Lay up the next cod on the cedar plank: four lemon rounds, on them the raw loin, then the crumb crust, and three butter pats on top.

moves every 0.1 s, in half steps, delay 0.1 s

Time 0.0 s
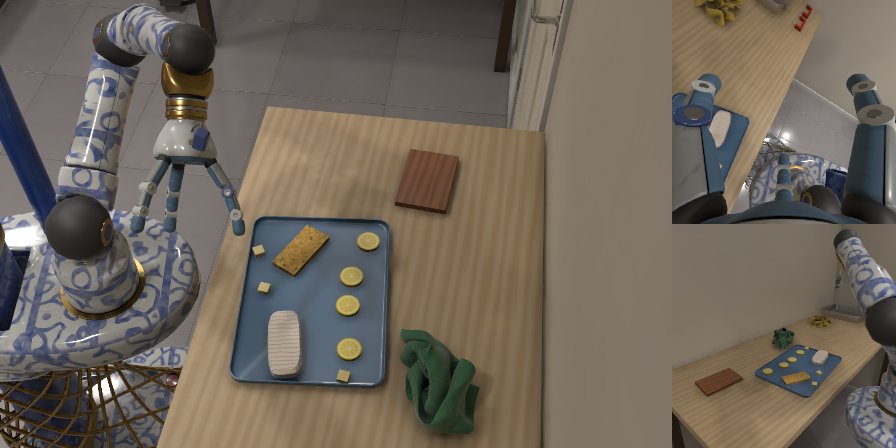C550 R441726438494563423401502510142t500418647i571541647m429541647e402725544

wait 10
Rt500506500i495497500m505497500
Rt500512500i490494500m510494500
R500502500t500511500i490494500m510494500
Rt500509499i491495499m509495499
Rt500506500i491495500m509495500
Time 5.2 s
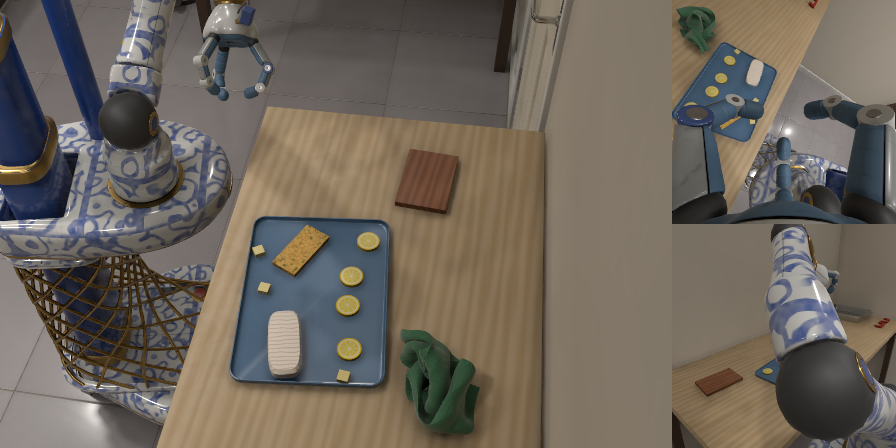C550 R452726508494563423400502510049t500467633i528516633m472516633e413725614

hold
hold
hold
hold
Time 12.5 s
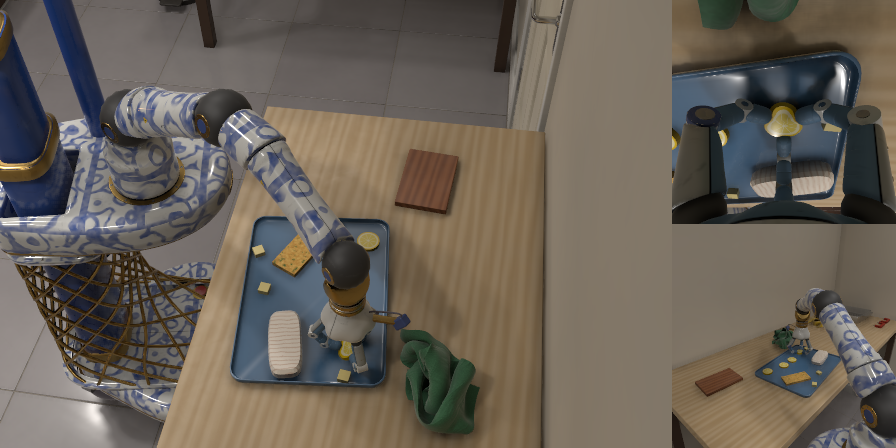C550 R499816439500600500434500424036t500473632i522513631m478513631e450732501

R500498500498474499500t500493501i507505502m493504502
R500498500498452499500t500497500i503502501m497501501
R500498500500432500500t500500499
R500500500500420500500t500501500i499499500m501500500
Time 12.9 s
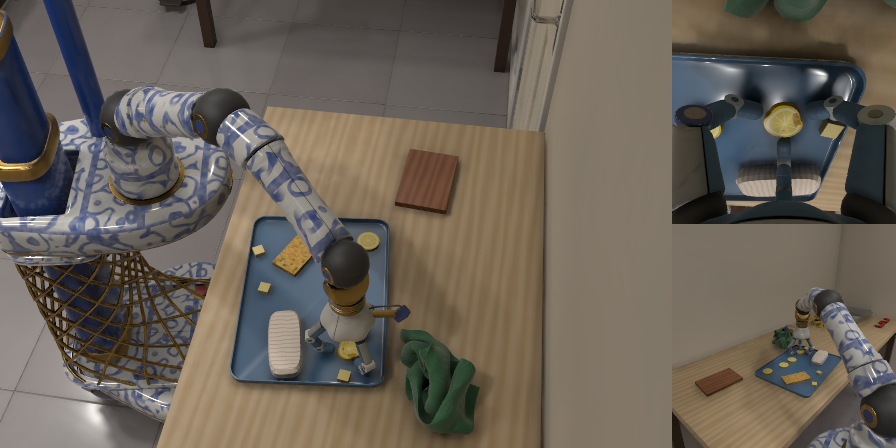C550 R499816439500600500461500408050t500467632i528517633m471516633e449731500

R500500500500414500500
R500500500500422500500
R500500500500452500500
hold
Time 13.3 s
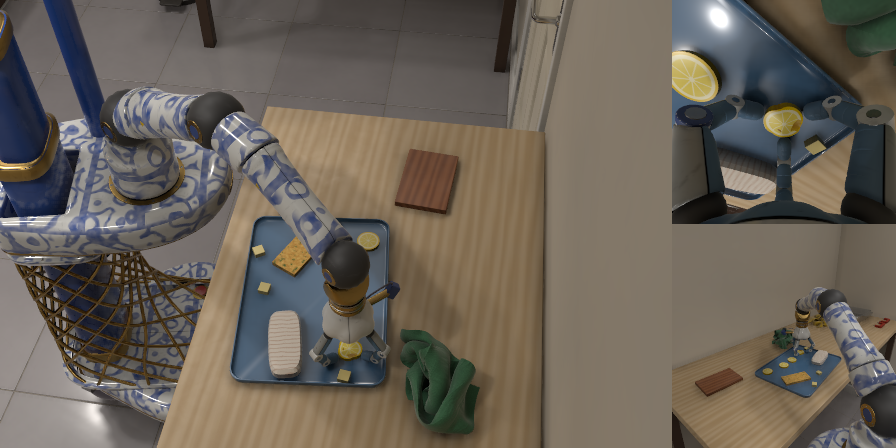C550 R499816439500600500511500401048t500468633i527516633m472516633e447731498

hold
hold
R500500500500500500500t500503500i497498500m503498500
Rt500508500i492495500m507495500
R500502500t500500501i499499499m501499499
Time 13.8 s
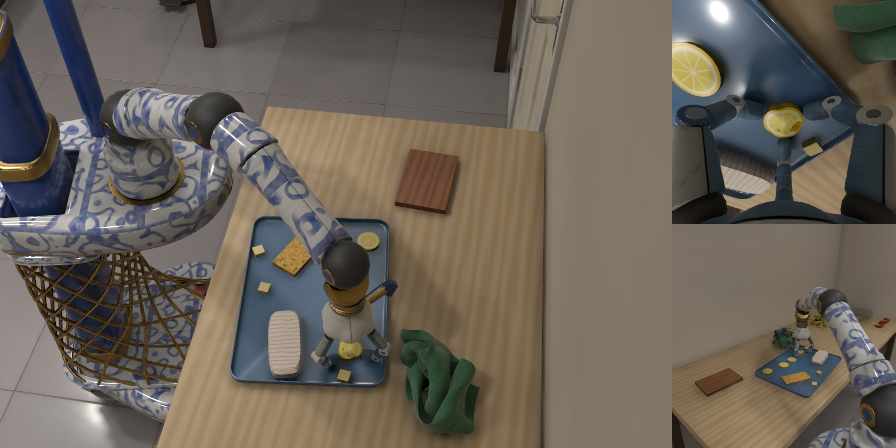C550 R499816439500600500513500401044t500470633i526515633m474515633e447731498

Rt500502499i497498499m503498499
Rt500502499i497498499
hold
hold
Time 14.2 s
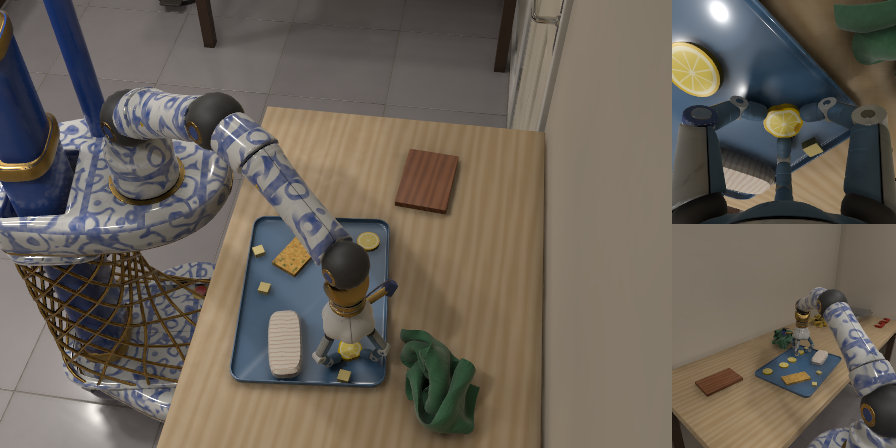C550 R499816439500600500512500401039t500472633i523513633m476514633e447731498

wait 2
R500498500
R500494500
R498490499
R500486500
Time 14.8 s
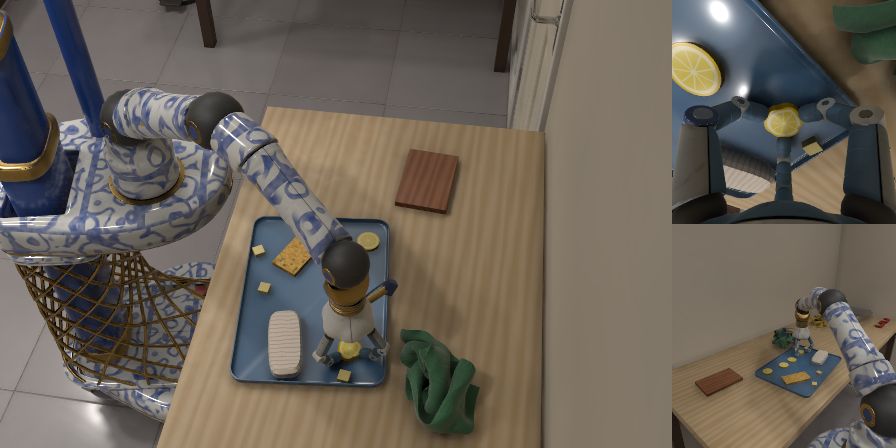C550 R499815439500600500512500401037t500473633i522513633m477513632e447731498

R500480504
R504476510
R507472525497498497500t500501500
R509476530494498493500t500504500i497499500m504498500
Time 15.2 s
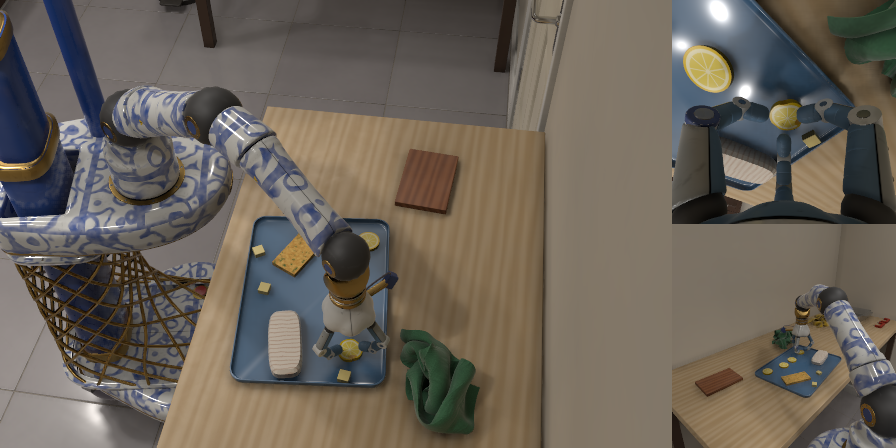C550 R500810441501600499513499401035t500474632i521512632m478513632e446727501

R505486519t500504500
Rt500499500i499500500m500500501
Rt500500499i499499500m501500500
R500494500t500496500i505503500m496503500
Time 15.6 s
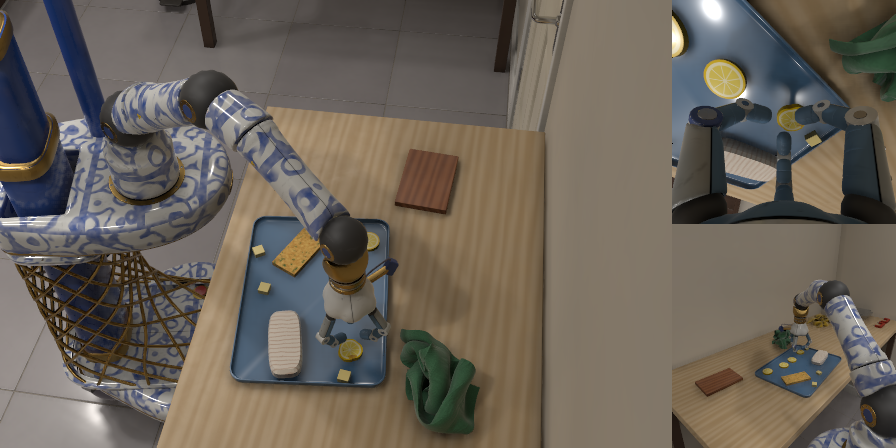C550 R501809444503600497513497401030t500476632i519511632m480512633e445724503

R500478500500502500500t500492501i509505501m492505501
R498464495502504501500
R496456483501508503500
R494470473503510503500
